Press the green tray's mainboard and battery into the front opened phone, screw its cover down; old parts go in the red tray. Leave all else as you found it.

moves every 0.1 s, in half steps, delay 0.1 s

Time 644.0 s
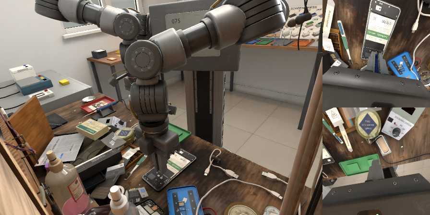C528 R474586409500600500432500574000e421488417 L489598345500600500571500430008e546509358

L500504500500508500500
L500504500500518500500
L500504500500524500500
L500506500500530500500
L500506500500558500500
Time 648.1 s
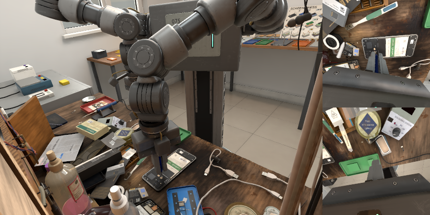C528 R474586409500600500432500574000e421488417 L489598345500600500590500543008e543499362

L500498500500492500500
L500496500500454500500
L500496500500410500500
L500498500500388500500
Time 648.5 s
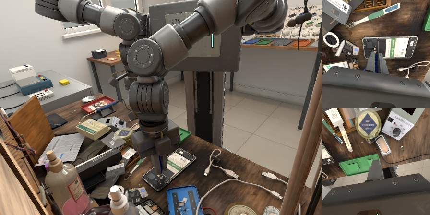C528 R474586409500600500432500574000e421488417 L489598345500600500584500554008e543499362

L500500500500384500500
L500500500500382500500
L501500501500382500500
L500500500500380500500
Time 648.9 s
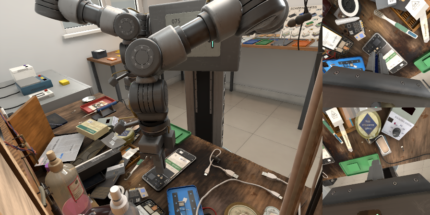C528 R474586409500600500432500574000e421488417 L489598345500600500519500598008e545505359

L500502500500382500500e500516497
L500500500500382500500e500500500
L500498500500384500500e499494501
L501500501500384500500e500500500
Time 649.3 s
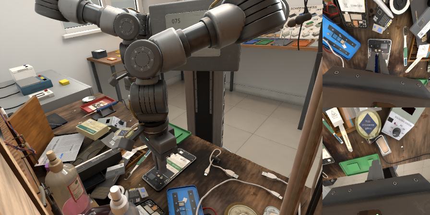C528 R474586409500600500432500574000e421488417 L489598345500600500438500579008e546508358

L500500500500382500500e500502500
L500500500500382500500e500500500
L500500500500382500500e501504499
L500500500500380500500e500500500
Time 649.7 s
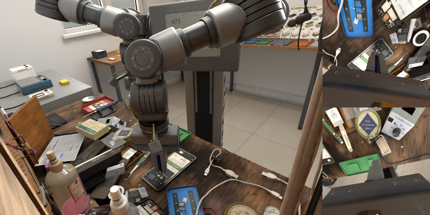C528 R474586409500600500432500574000e421488417 L489598345500600500400500507008e546508358

L500500500500382500500e499496501
L500498500500382500500e500498500
L501500501500382500500e500500500
L500500500500382500500e500500500
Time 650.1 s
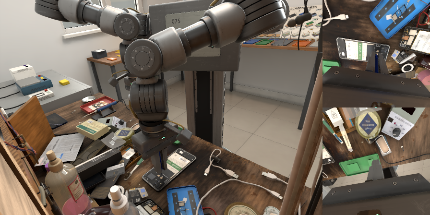C528 R474586409500600500432500574000e421488417 L489598345500600500437500423008e546508358

L500500500500382500500e500502500
L500500500500380500500e500502500
L500500500500382500500e499498501
L500498500500382500500e499496501
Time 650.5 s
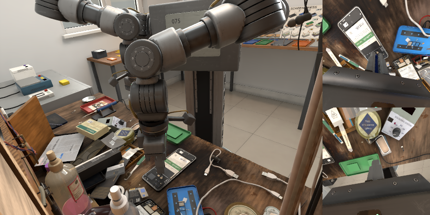C528 R474586409500600500432500574000e421488417 L489598345500600499516499401008e546508359

L500500500500390500500e500500500
L500504500500428500500
L500506500
L501504501500496500500
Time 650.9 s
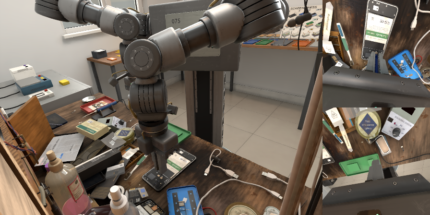C528 R474586409500600500432500574000e421488417 L489598345500600499570499428008e545509359

hold
hold
hold
L500504500501508501500
L500504500501516501500
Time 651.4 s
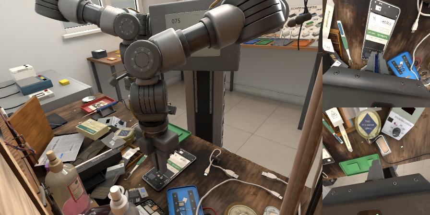C528 R474586409500600500432500574000e421488417 L489598345500600499571499429008e546509358

L500506500500522500500
L500506500500530500500
L500506500500560500500
L500506500500592500500e492476509
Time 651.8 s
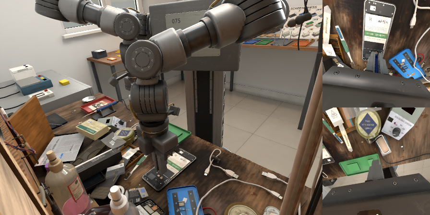C528 R474586409500600500432500574000e421488417 L489598345500600499560500420008e546508358

L500506500500608500500
L500506500500612500500
L500506500500612500500
L500506500499614499500
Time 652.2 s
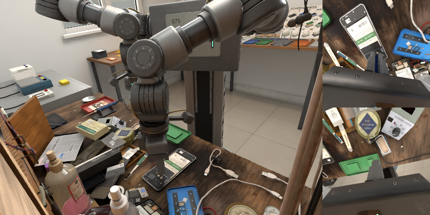C528 R474586409500600500432500574000e421488417 L489598345499600500486500401008e544502361

L500506500499614499500e493490507
L500506500500614500500e499498501
L500506500500614500500e501502499
L500506500500612500500e503506497
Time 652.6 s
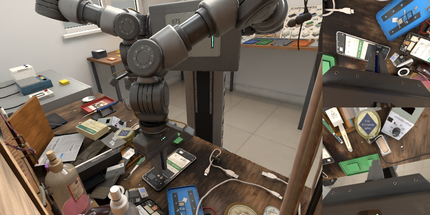C528 R474586409500600500432500574000e421488417 L489598345500600500425500433008e544500361

L501506501500612500500e499506499
L501506501500606500500e497504500
L501506501500570500500
hold
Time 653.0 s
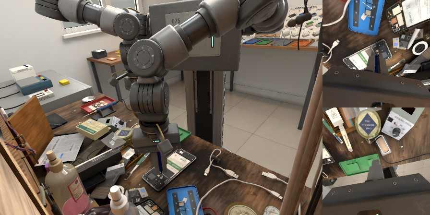C528 R474586409500600500432500574000e421488417 L489598345500600500400500504008e544500361

hold
hold
hold
L499506501501548499500e497508500
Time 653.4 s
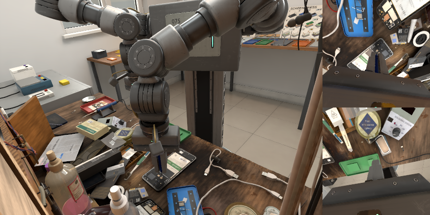C528 R474586409500600500432500574000e421488417 L489598345499600500401499516008e544500361

L501506501501596499500e497508500
L501506501500618500500e497504500
L501506501500620500500e499498501
L501506501500618500500e497504500
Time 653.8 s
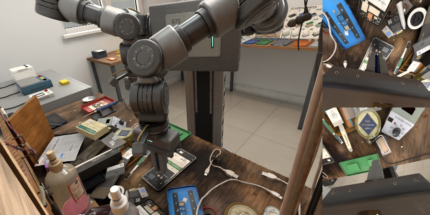C528 R474586409500600500432500574000e421488417 L489598345500600500423500564008e544500361

L501506501500620500500e499508499
L501506501501622499500e499510499
L501506501501622499500e496504502
L501506501500620500500e496502502
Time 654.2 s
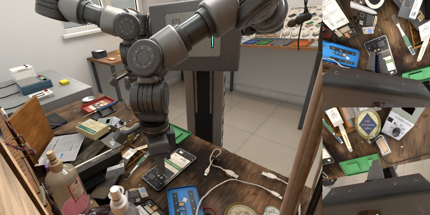C528 R474586409500600500432500574000e421488417 L489598345500600500506500600008e543501362

L501506501500620500500e497504500
L501506501500622500500e497504500
L500506500501614499500
L500506500501574499500
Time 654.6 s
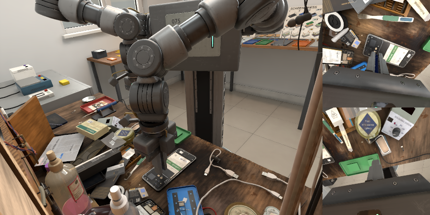C528 R474586409500600500432500574000e421488417 L489598345500600500572500570008e543500362

L501506501500530500500
hold
hold
hold
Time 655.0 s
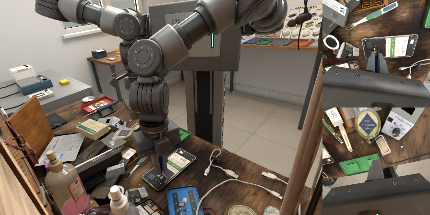C528 R474586409500600500432500574000e421488417 L489598345500600500590500543008e543499362

L500502500
L500498500501492499500
L500496500501454499500
L501496501500410500500
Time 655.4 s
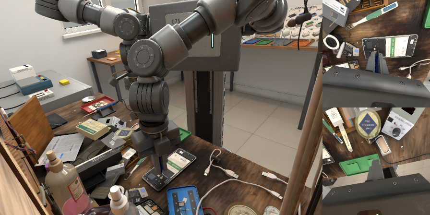C528 R474586409500600500432500574000e421488417 L489598345500600500590500544008e543499362

L501498501500386500500
L500500500500382500500
L500500500500384500500
L500500500500382500500
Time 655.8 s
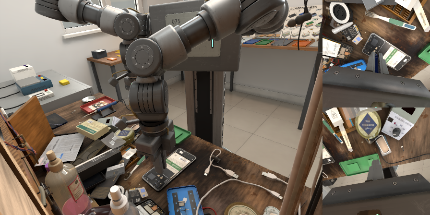C528 R474586409500600500432500574000e421488417 L489598345500600500538499592008e545504360

L500500500499382499500
L500500500499382499500e499514499
L500500500500382500500e501504499
L500500500500382500500e499494501
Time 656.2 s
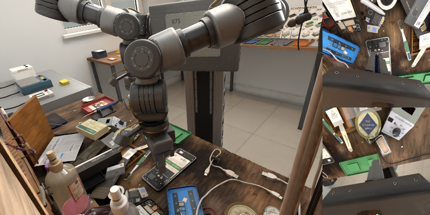C528 R474586409500600500432500574000e421488417 L489598345500600500447500585008e546508359

L501500501500382500500
L500500500500382500500e500500500
L500500500500380500500e499496501
L500498500500382500500e499494501
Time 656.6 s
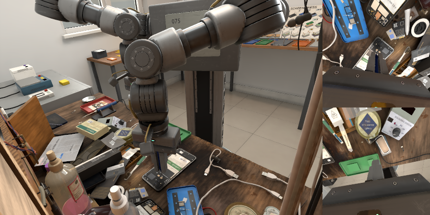C528 R474586409500600500432500574000e421488417 L489598345500600500404500528008e546509358

L500500503500382500500e501504499
L500500500500380500500e500500500
L501500499500380500500e500500500
L500498500500382500500e500500500
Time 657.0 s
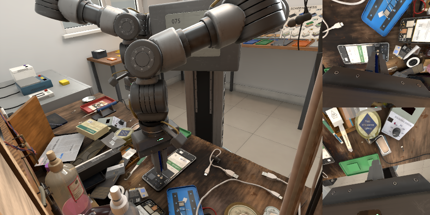C528 R474586409500600500432500574000e421488417 L489598345500600500416500446008e546508358

L500500500500382500500e500500500
L500500500500382500500e499496501
L500500500500382500500e500500500
L500500500500380500500e500502500
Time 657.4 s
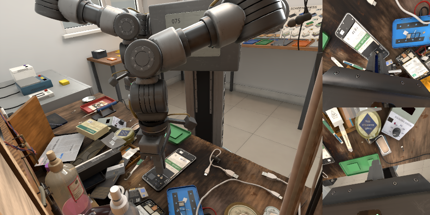C528 R474586409500600500432500574000e421488417 L489598345500600500483500401008e546508358

L500500500500380500500e499496501
L500500500500388500500
L501502501500428500500
L501506501500472500500
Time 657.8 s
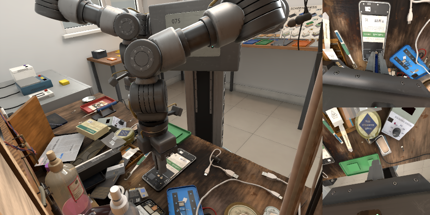C528 R474586409500600500432500574000e421488417 L489598345500600500561500421008e546508359

L500504500
L500502500500500500500
hold
hold
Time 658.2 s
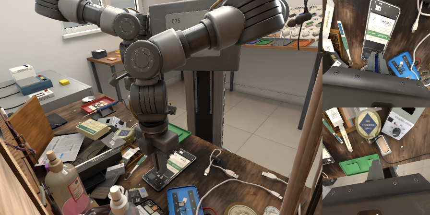C528 R474586409500600500432500574000e421488417 L489598345500600500571500430008e546510358

hold
L500504500500508500500
L500504500500516500500
L500506500500522500500
L500506500500530500500e497490503
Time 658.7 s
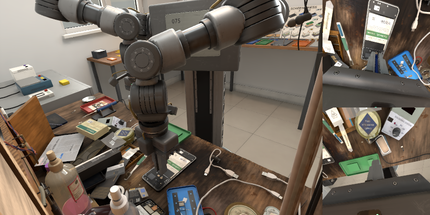C528 R474586409500600500432500574000e421488417 L489598345500600500567500426008e546510358

L500506500500560500500
L500506500500590500500
L500506500500608500500
L500506500500612500500e491476510
